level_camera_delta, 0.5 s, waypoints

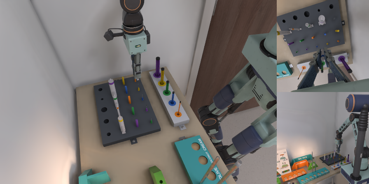R -36 477 528, -1 100 0, -27 -1 96, 10. Base. Camera 608, -5 75 66, 100 6 0

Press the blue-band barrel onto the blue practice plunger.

R639519440500500499490
